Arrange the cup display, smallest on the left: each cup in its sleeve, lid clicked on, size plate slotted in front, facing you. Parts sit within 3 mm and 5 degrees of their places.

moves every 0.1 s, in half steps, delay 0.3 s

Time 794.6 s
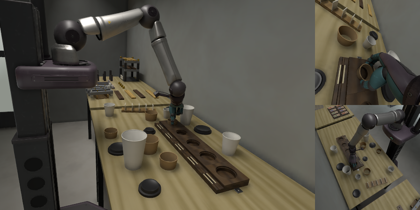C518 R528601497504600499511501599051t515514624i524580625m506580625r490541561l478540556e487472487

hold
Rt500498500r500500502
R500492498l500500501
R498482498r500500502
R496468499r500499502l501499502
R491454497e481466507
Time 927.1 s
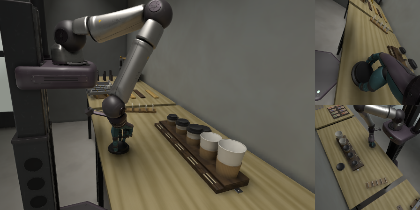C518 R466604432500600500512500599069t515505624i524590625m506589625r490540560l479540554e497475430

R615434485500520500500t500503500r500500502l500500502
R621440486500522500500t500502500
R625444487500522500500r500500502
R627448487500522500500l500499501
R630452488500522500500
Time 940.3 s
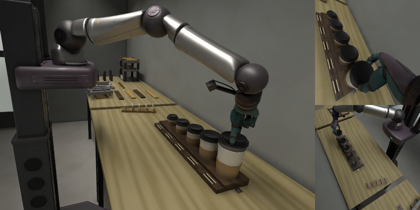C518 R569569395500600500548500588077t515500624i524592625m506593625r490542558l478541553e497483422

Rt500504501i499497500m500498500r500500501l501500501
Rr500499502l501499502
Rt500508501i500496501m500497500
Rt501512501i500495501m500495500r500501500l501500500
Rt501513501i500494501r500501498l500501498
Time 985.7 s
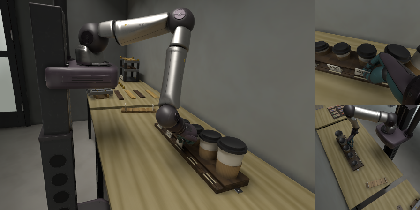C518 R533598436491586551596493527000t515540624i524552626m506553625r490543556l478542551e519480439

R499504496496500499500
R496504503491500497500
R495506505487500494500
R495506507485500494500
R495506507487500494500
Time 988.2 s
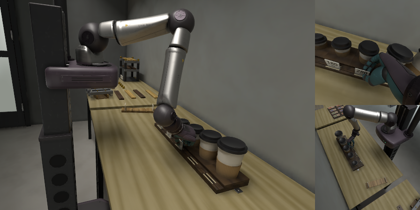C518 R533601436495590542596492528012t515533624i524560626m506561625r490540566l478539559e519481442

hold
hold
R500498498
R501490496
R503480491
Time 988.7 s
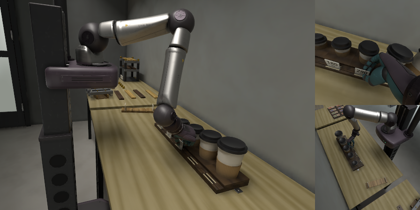C518 R533601436495590542596492528012t515533624i524560626m506561625r490540566l478539559e519481442

R502466488
R498458486t500498501i500501500m500501501e493470509
R485456494500496500500t500498501
R467460509500490500500t500499500
R444466531500478500500
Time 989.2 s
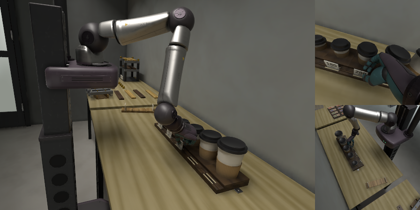C518 R533599435495590542596492528012t515533624i524560626m506561625r490540566l478539559e519478442

R426472548500464500500
R411476568500448502500
R403480580500436502500
R398484590502428502500
R399488596502422502500
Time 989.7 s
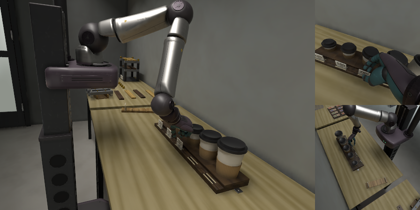C518 R526591438491591541593492537014t515532624i524561626m506562626r490540566l478539559e517472446

R400490602502418502500
R403492608502416502500
R408494611502416502500e478490621
R410494613502414502500
R413496616500414502500
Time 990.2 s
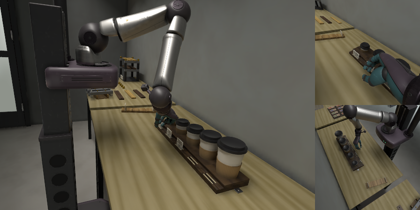C518 R506588455472590532564493577014t515532624i524561626m506562626r490540566l478539559e517470459

R415496618500412502500
R417498622500412502500
R420498623500412502500
R422500625500412502500
R426500627502412500500
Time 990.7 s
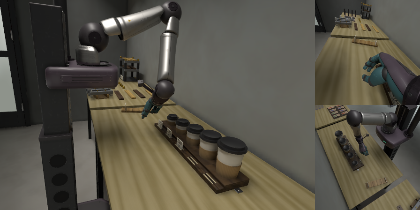C518 R487587478457590510508492599014t515532624i524561626m506562626r490540566l478539559e509467485

R429500630502414500500
R433502632500414500500
R435502633500414502500
R437502633500416502500
R442504634500418502500
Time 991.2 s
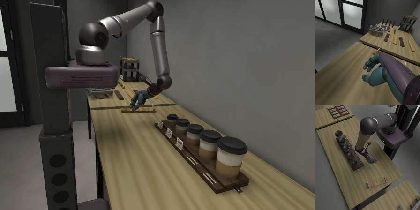C518 R473587501458589485453492588014t515532624i524561626m506562626r490540566l478539559e489462511

R446504634500420500500
R450506635500424500500
R455508632500428500500
R462510623500440500500
R470510610500452500500
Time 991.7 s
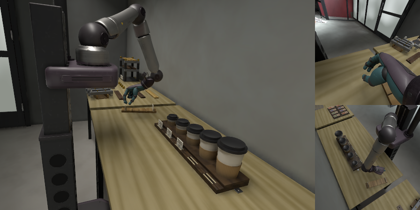C518 R460588531475589462409491540014t515532624i524561626m506562626r490540566l478539559e467466528

R479512590500468500500
R486514569
R492518542
R495518519502498500500
R496514503
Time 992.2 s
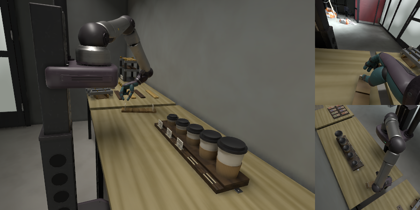C518 R454590555492589454400491500014t515532624i524561626m506562626r490540566l478539559e453480537

hold
R499504496
hold
hold
hold
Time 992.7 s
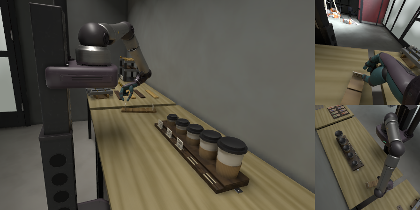C518 R453593561494589454400491497014t515532624i524561626m506562626r490540566l478539559e453486538

hold
hold
R499498496
R499498494
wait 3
R500498498
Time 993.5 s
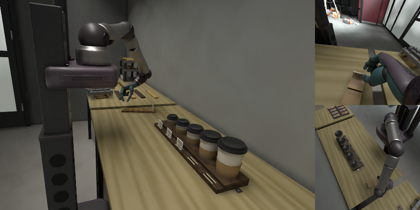C518 R453594560494589454400491497014t515532624i524561626m506562626r490540566l478539559e453486538

hold
Rt500501500m500499500
R499506494
R497514492
R497524490
R497528490
R498528490
R499522492t500505500i500494500m500494500
R499516494
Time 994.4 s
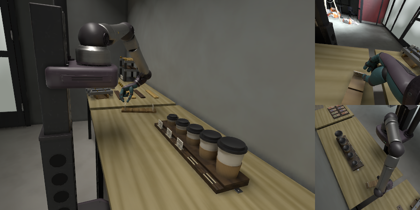C518 R453595560494589454400491497013t515533624i524561626m506561626r490540566l478539559e453488538

R499510496t500505500i500494500m500494500
R499506496t500505500i499493500m500494500
Rt500504500
Rt500502499i499497499m500498499
Rt501509496i499496497m500496496r500500498l501500499
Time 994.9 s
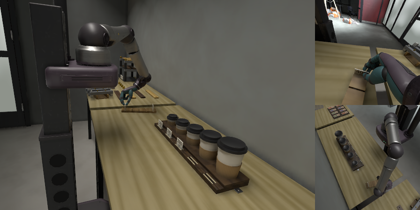C518 R453600559494589454400491497003t515537624i524556626m506555626r490540566l478539559e453491539

Rt502517493i498494496m500493495r500500497l501500497
R499498496t502519492i498494496m499492495
R498488498t502518493i498492496r500500497
R499476496m499491496r500500497l500500498
R502464486t502516494l500500498
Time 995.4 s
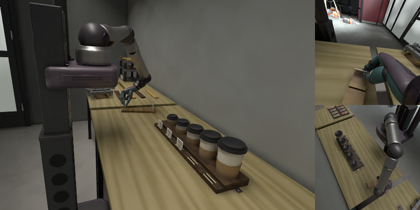C518 R453601559494589454400491497000t515539624i523552626m506553625r490540564l479539558e453491539

R507460469r500500497l500501498
R519462438500504500500
R531468412498512500500r500501497l500501498
R543476386498526500500
R551482371498542500500e564440466
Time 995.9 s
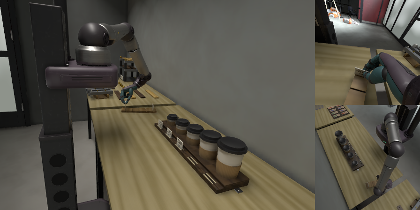C518 R453596557494589455400491497000t515540624i523553625m506553625r491540560l479540555e453486538

R556488364498558500500r499501499l500501498e582446457
R560492361496568501500e597456449
R562494361496576501500
R564494361496580501500r500501499
R564496361496584501500
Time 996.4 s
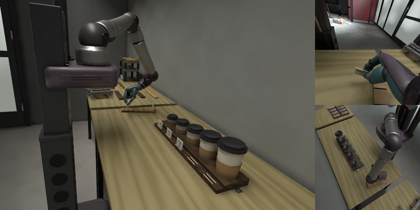C518 R460592538486588455401491513000t515540624i523553625m506553625r491541558l479541553e462474533

R566496361496586501500
R568498360496588503500
R570498362498590502500
R570498362498590502500
R570498362498590502500i499492497r500501499
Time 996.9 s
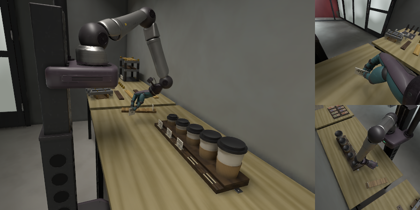C518 R474591508462587469427492568000t515540624i523553625m506553625r490542556l478542551e485469518

R570498362498590502500
R570500362500590502500
R570500362500590502500
R570500364501590504500
R571500366501588504500
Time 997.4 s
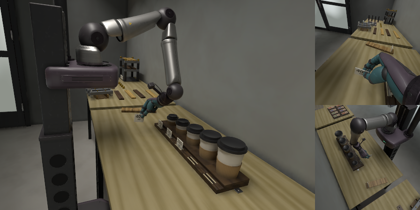C518 R487591484449586495476492597000t515540624i524553625m506553625r490543556l478542551e508472492

R573500368500586502500
R573502369500584502500
R573502371502582502500
R576502373502578502500
R576502375502574500500
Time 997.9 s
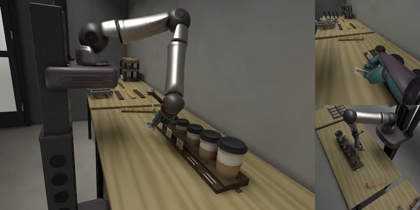C518 R503591455456585530545492589000t516540624i525553625m507553625r490543556l478542551e519477460

R579504381502570500500
R582504384502562500500
R587508392502550500500
R588510400500536500500
R581516421500522500500
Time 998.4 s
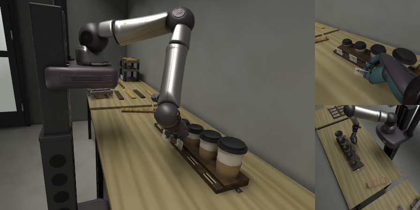C518 R520591430477584550585492552000t516540624i525553625m507553625r490543556l478542551e518480435

R572518444
R555520473
R537518492
R521512503
R509506505i497493498m499490495
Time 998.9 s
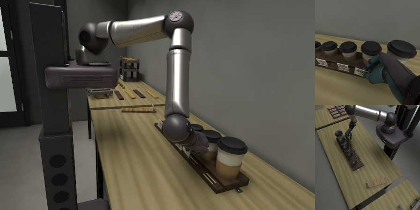C518 R538594410490583555595492529000t516540624i525553625m507553625r490543556l478542551e516486424

hold
hold
R498500502
hold
hold
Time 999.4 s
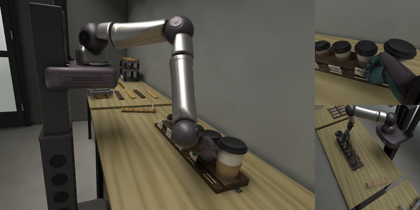C518 R544597409490583555596492529000t516540624i524553626m507552625r490543556l478542551e516489423

hold
hold
R497498505
hold
hold
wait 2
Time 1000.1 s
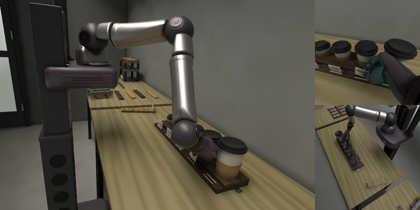C518 R544597410491583555595492529000t516540624i523553626m507552625r490543556l478542551e516489424

R498498500501496496500
R496500501501492492500
R496500501502488490500
R496500501502486490500
R498502500
R498506500501494496500
R498508500
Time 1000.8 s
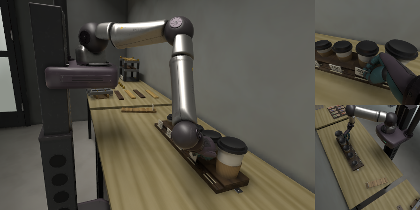C518 R543597410491583555594489532000t516540624i523553626m507552625r490543556l478542551e516490423

R498508500
R498506498
R499504496
R498504498495500497500
R496504501489500496500
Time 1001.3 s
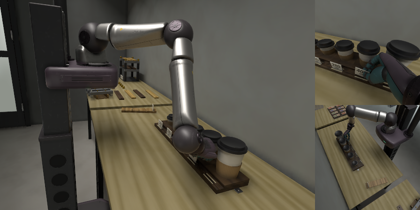C518 R544598410492583556592485536000t516540624i523553626m507552625r490543556l478542551e515492421

R495506505485500494500
R495506507485500494500
R495504507487500496500t500517493m499492495
R497502507491500497500t500513496i499494498m499494497
Rt500504499i500498499m500498499
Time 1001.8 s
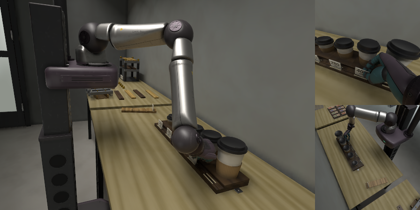C518 R543600410493585552592485537000t516540624i523553626m507552625r490543556l478542551e516492422

R498500502498500498500t500499500i500501500m500501500
Rt500497500i500503500m500503500
Rt500495500i500505500m500505500
Rt500493500i500507499m500507500r500498504l500499504
Rt500496500i500505499l500499503
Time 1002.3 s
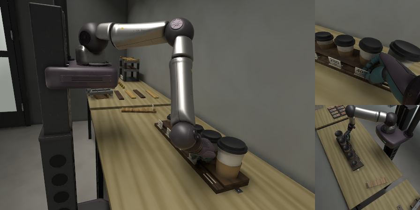C518 R543601410495588547592486537000t516539624i524554626m507553625r490543556l478542551e517490424

Ri500502500m500503500r500498507l501498506
Rl500499503
Rr500500504l500500503
Rr500500502l500500502
Rr500500502
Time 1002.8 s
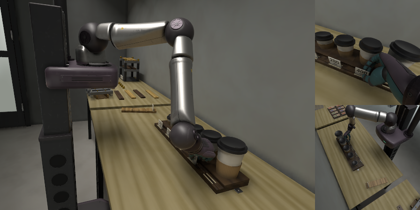C518 R543601410495588547591485538013t515533624i524561625m507561625r490541560l478540554e517490424

Rr500500502
Rl501500501
hold
R496492501
R498482500l500500501
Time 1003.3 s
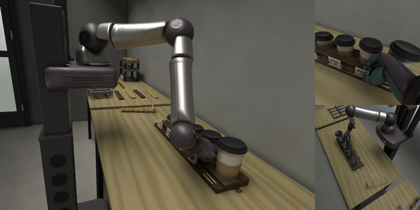C518 R543601410495588547591485538012t516533624i524560626m507561625r490540565l478539558e517490424

R498462498t499499500i500501499m499501500
R499438496
R497408496
R495384497i500501500e491414532
R490366502
